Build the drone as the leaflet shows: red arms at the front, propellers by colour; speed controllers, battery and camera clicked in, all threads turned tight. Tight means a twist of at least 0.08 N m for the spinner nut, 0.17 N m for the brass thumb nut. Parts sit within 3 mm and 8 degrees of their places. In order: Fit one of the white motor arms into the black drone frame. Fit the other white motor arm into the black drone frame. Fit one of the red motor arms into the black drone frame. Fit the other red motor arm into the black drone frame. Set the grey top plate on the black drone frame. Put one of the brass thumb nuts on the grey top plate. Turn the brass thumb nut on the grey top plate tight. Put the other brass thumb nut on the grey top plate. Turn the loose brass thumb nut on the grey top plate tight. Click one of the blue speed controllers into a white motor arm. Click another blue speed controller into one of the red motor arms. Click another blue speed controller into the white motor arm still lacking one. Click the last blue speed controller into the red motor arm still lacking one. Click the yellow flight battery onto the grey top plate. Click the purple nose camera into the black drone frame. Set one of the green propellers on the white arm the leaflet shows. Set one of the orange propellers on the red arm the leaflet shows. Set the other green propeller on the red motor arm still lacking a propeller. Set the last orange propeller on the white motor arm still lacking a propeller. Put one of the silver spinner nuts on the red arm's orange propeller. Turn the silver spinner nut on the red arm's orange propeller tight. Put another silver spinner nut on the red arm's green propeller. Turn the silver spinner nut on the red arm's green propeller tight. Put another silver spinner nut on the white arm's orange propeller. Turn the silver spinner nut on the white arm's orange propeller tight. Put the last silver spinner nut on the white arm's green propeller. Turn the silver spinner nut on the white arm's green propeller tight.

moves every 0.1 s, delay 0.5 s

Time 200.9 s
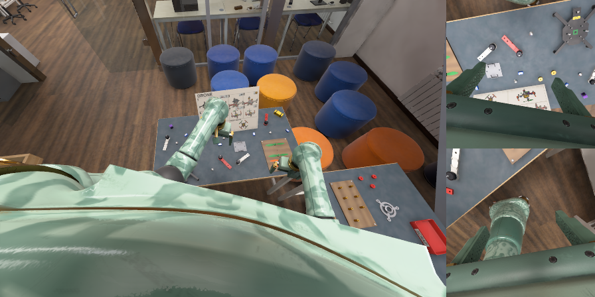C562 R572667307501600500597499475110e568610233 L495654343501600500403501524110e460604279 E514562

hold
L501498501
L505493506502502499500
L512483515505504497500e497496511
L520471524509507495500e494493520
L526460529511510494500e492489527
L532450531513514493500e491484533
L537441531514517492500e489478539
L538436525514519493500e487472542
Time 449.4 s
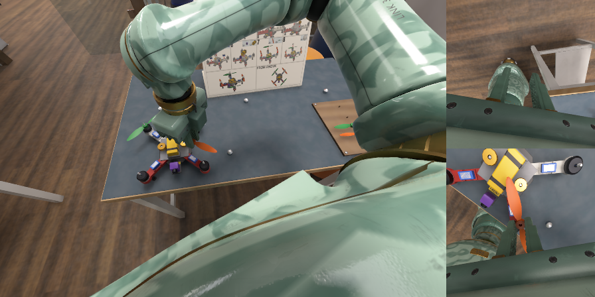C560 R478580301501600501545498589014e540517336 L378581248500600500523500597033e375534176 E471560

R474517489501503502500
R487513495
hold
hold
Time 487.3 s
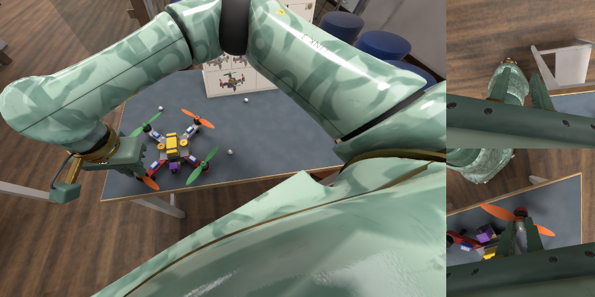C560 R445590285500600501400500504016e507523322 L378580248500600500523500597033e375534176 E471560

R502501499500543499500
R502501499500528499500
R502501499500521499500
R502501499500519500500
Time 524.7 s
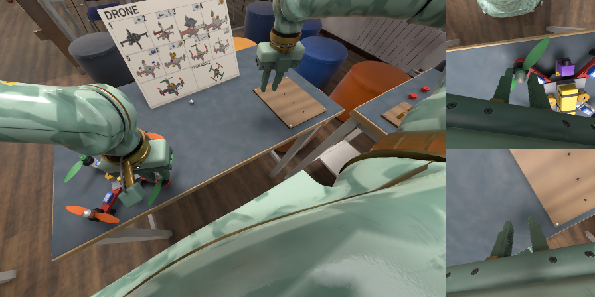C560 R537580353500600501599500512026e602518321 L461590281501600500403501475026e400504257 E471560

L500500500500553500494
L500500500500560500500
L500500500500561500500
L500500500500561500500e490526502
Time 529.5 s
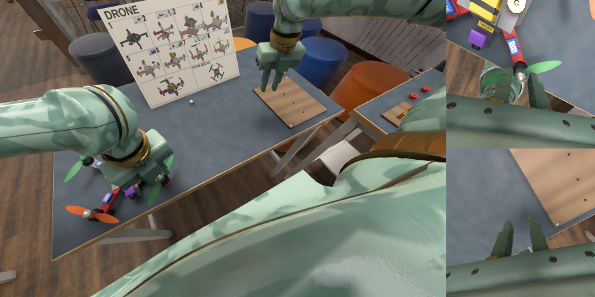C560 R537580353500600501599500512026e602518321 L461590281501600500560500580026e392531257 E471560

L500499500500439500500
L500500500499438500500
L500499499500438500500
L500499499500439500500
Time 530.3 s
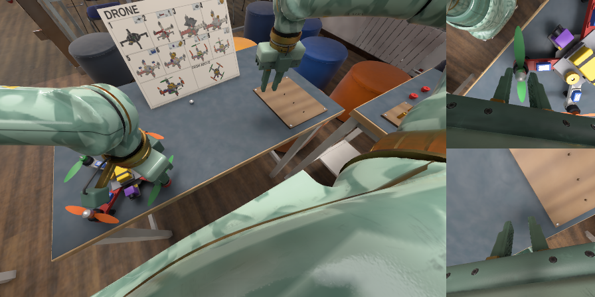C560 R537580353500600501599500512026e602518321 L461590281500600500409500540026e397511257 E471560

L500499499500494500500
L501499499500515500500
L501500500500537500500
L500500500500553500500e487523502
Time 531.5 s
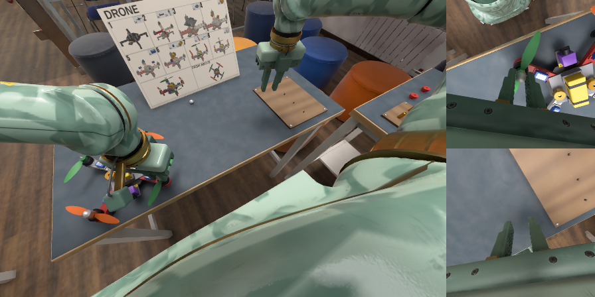C560 R537580353500600501599500512026e602518321 L461590281501600500402501521017e398508257 E471560

L500500500500561500500e495525500
L500500500500562500500
L500500500500561500500
L500500500500561500500
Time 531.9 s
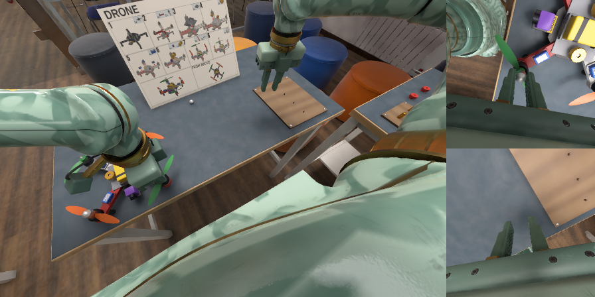C560 R537580353500600501599500512026e602518321 L461590281500600500456501590017e394518257 E471560

L500500500501562500500e499525499
L500500499501562499500
L500500499500561500500
L500500499500561500500e503523500
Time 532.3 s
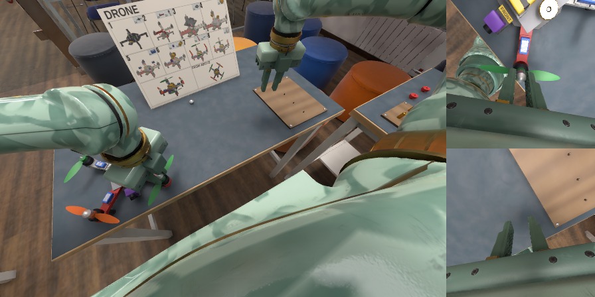C560 R537580353500600501599500512026e602518321 L461590281500600499542500591017e392528258 E471560

L500500500500561500500
L500500500500562500500
L500500500500562500500e505525499
L500500500500559500500
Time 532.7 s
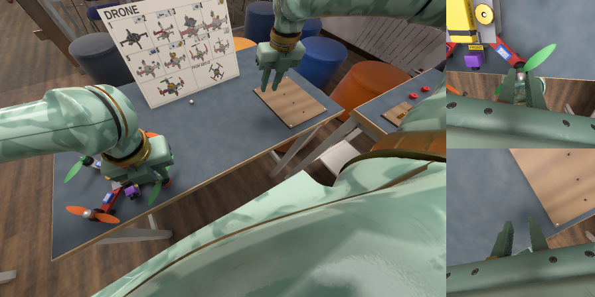C560 R537580353500600501599500512026e602518321 L461590281501600500597499523017e392538257 E471560

L501500500500545500500
L501500499500528500510
L501500499500506499509
L501500499500485499500
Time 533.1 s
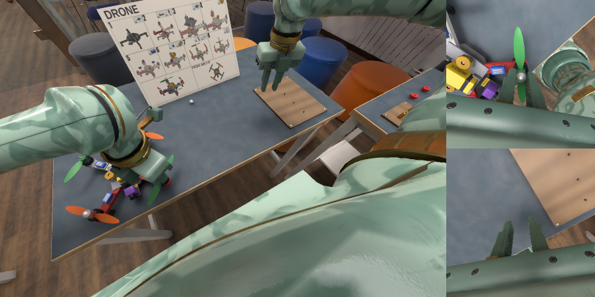C560 R537580353500600501599500512026e602518321 L461590281500600500579499439017e393547257 E471560

L500499500500465500500e497489500
L500499499500452500500
L500499500500446500500
L500499499500445500500
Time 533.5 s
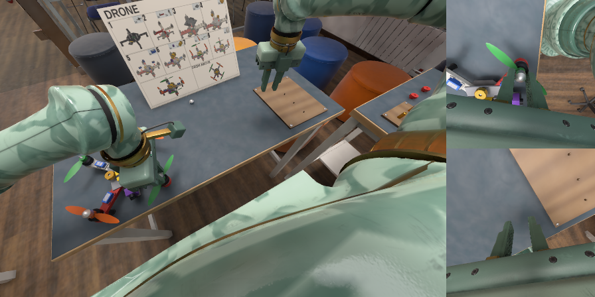C560 R537580353500600501599500512026e602518321 L461590281500600500525500403027e395554257 E471560

L500499500500445500500e496480501
L500499500500444500500
L500499500500444500500
L500499499500445500500
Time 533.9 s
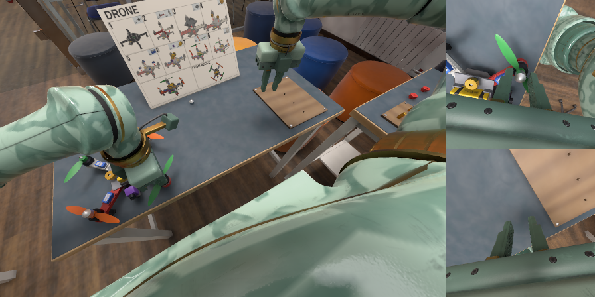C560 R537580353500600501599500512026e602518321 L461590281501600500563499422026e394550257 E471560

L500499499500446500500e499482500
L500499499500445499500
L500500499500444499500
L500500500500445500500
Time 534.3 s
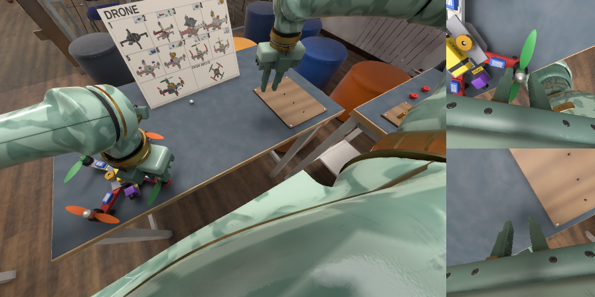C560 R537580353500600501599500512026e602518321 L461590281500600500600500491026e393541257 E471560

L501499500499445500500
L501499499499445500500
L500499499500445500500e504483500
L500500499500445500500
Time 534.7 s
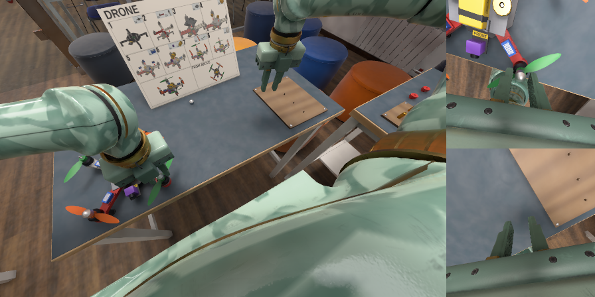C560 R537580353500600501599500512026e602518321 L461590281501600500575500566026e392532257 E471560

L500500499500445500500
L500499500500447500500
L500499500500459500500
L500499500500472500500
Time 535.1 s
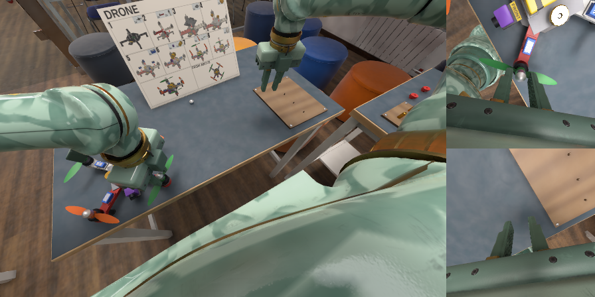C560 R537580353500600501599500512026e602518321 L461590281501600500504500600026e393523257 E471560

L500500499500486500500
hold
hold
L500499500
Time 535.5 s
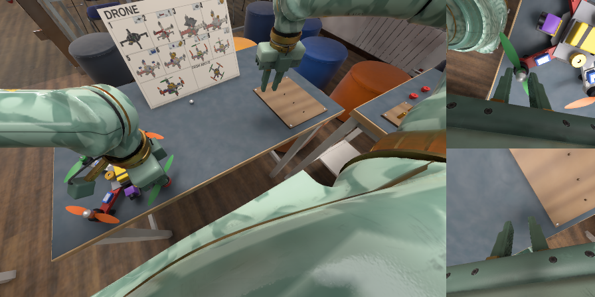C560 R537580353500600501599500512026e602518321 L461590281500600500431500573026e395515257 E471560

L500499500500501500485
L500499500500509500500
L500500499500520500500
L500500499500536500500
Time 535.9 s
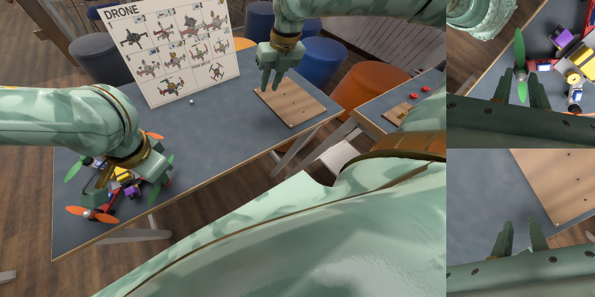C560 R537580353500600501599500512026e602518321 L461590281500600500415500552026e396512257 E471560

L500500499500550500500
L500500499500557500500e494525501
L500500500500558500500
L500500500500558500500
L500500500500556500500
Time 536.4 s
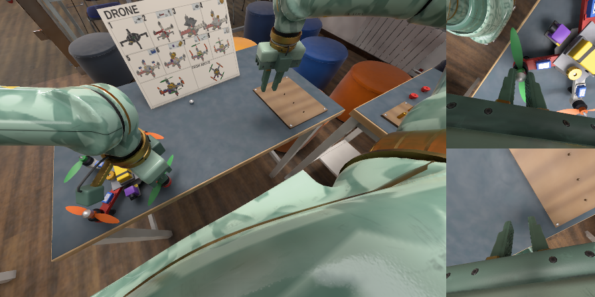C560 R537580353500600501599500512026e602518321 L461590281500600500423500564017e396513257 E471560

L500500500500543500500
L500500500500528500500
L500500500500521500500
L500500500500519500500
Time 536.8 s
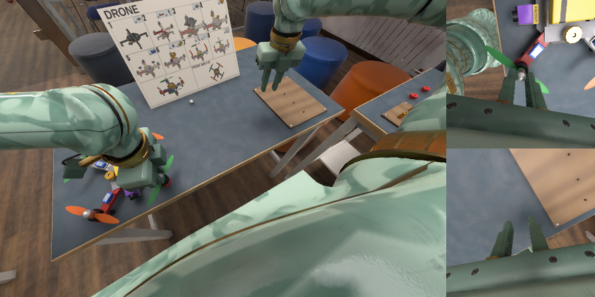C560 R537580353500600501599500512026e602518321 L461590281500600500489500599017e393522257 E471560

L500500500500519500500
L500500500500522500500
L500500500500535500500e498517499
L500500500500549500500
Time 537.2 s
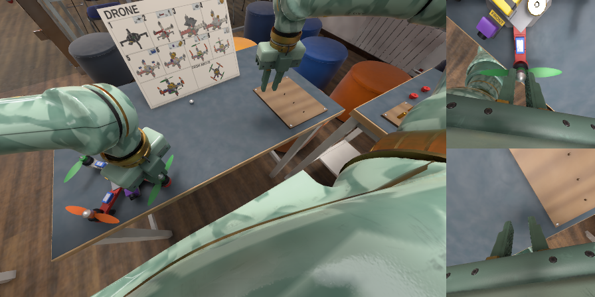C560 R537580353500600501599500512026e602518321 L461590281500600500551500586017e393528258 E471560

L500500500500556500500
L500500500500558500500
L500500500501559499500
L500500499500556499500e502524498
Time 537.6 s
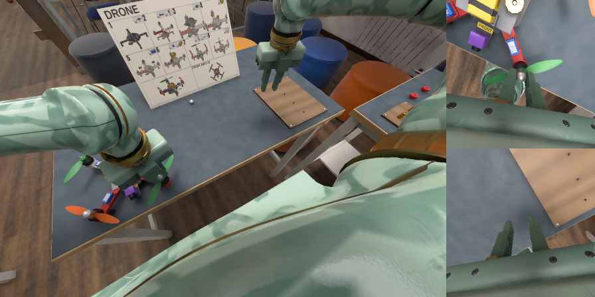C560 R537580353500600501599500512026e602518321 L461590281500600499574500567017e392531258 E471560

L500500499500543500500
L501500500500528500500
L501500500500521500500
L501500500500519500500
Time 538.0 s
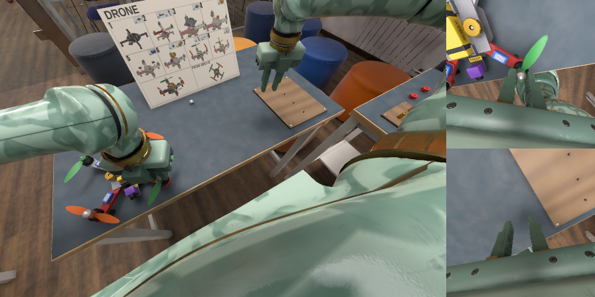C560 R537580353500600501599500512026e602518321 L461590281500600499600500497017e392540258 E471560

L501500500500519500500
L501500500500519500500
L500500500500499500500
hold
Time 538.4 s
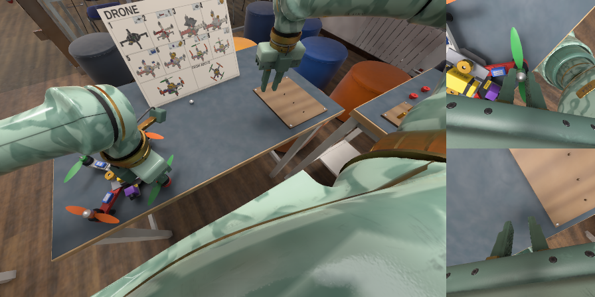C560 R537580353500600501599500512026e602518321 L461590281500600499579499438017e393547257 E471560

hold
hold
hold
L500500500500511500500
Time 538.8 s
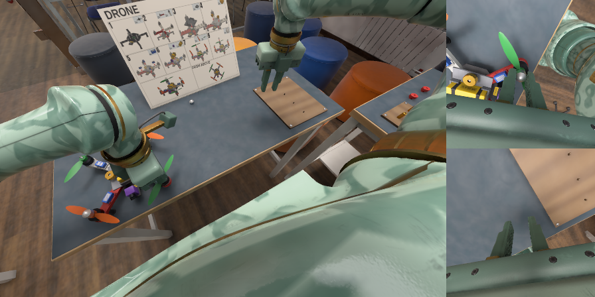C560 R537580353500600501599500512026e602518321 L461590281500600499558499419017e394549257 E471560

L500500500500523500500
L500500500500529500500
L500500500500527500500
L500500500500517500500e503510499
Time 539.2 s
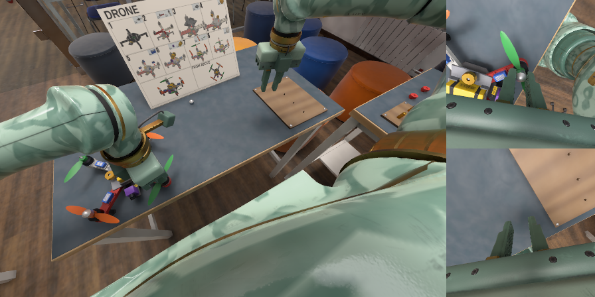C560 R537580353500600501599500512026e602518321 L461590281500600499564499423017e394549257 E471560

hold
hold
hold
R486501502500488500507 L500500500500501500510
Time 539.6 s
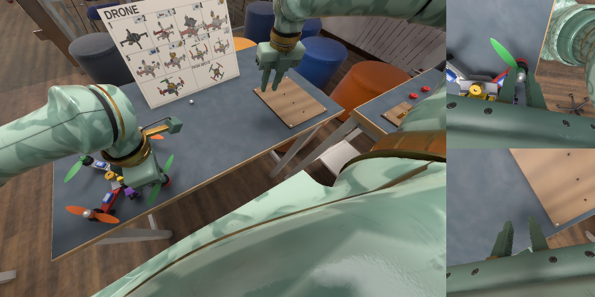C560 R537580353500600501599500512026e602518321 L461590281500600499537499407017e394551257 E471560

R473502505500475500500 L500497499500500500509
R465503506500464500500 L499484499500498500500
R465502506500457500500 L495470498501494500500
R466502506500454501500 L480463491500480500500
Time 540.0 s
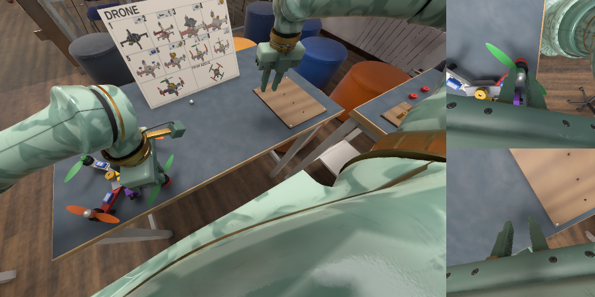C560 R537580353500600501599500512026e602518321 L461590282500600499528499404017e395554257 E471560

R465502506500452501500 L461465485500464500500
R464502506501452500500 L447476480500455499500
R464502506501453500500 L441488477500452499500
R465503506500453501500 L439495476499451500500
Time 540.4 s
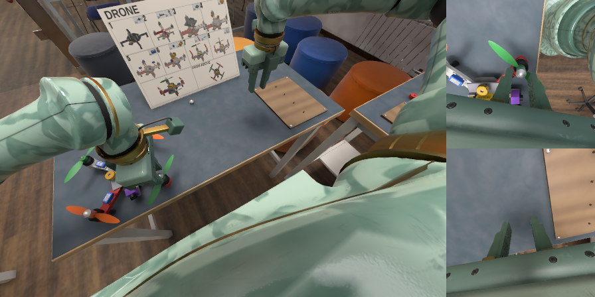C560 R526581355501600501587499549033e594517326 L460586281500600499530499405026e395551257 E471560

R465503506500452501500 L438498476499450500500
R465503507501452501500e467509508 L437500476500450500500
R465502506501453500500 L437503476500451500500
R465503506501453500500 L439506477499452501500
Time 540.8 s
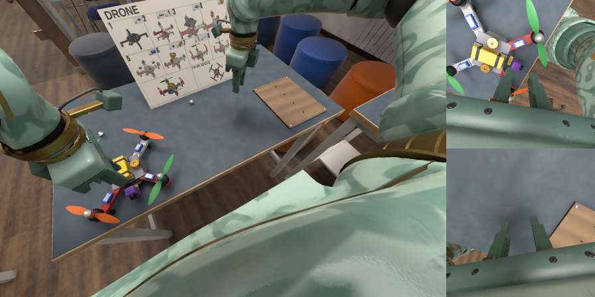C560 R511582358501600501536499593033e580519333 L443574275501600500573499432026e382534245 E471560

R465505507500453500500 L444511479499456501500
R466506507500452501500 L458516484499468501500
R466508506501452501500 L473519489499481501500
R468511507501453501500 L487513494500491501500
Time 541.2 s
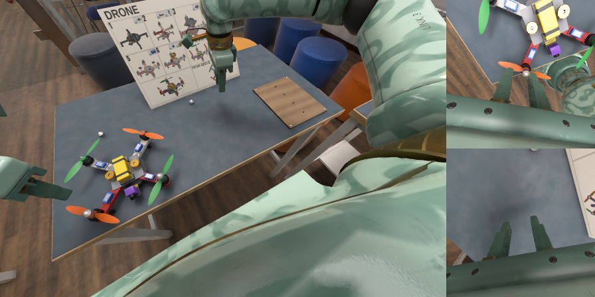C560 R496583361500600501468499595033e566523337 L418573266502600501600498497026e371531215 E471560

R470515506501455500500 L495505498
R476520505501464500500
R484523503501475501500
R493515502501487501500
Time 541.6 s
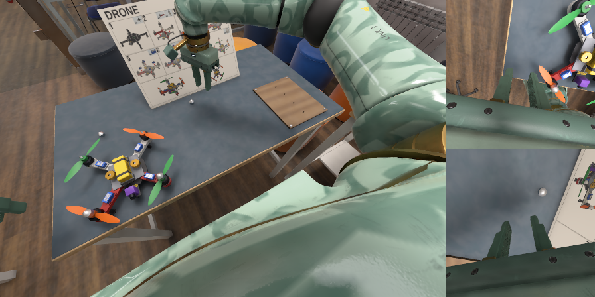C560 R482585364500600500414500552033e551529339 L397578259501600501587499549026e371532192 E471560

R499505501
hold
L501500499
R500501500
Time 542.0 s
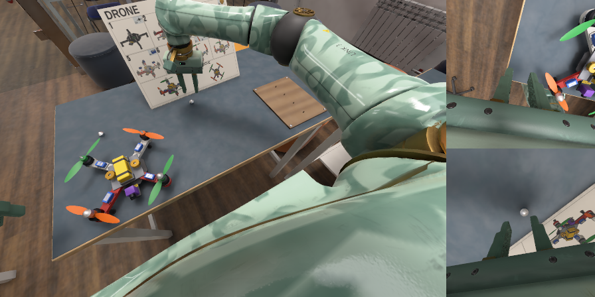C560 R470593366501600501400501496033e537538337 L395581258501600501585499553026e371533189 E471560

R500509500
R501518500
R501521500
R501518500e498506500
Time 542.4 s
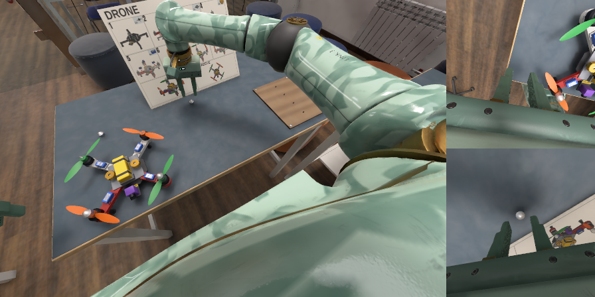C560 R469596367500600502401500489033e535541336 L395581258501600501585499553026e371533189 E471560

R500513499
R500508499500500500500
hold
hold
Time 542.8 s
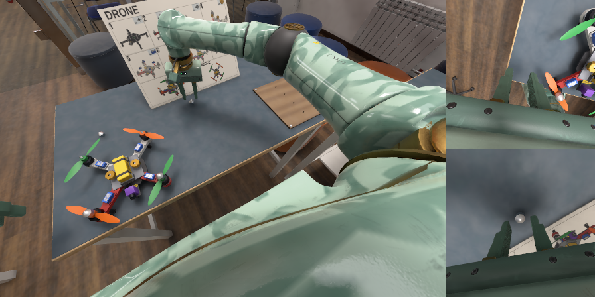C560 R469601367500600502401501489033e535543336 L395581258501600501585499553026e371533189 E471560

R501499500500500500475
hold
hold
hold
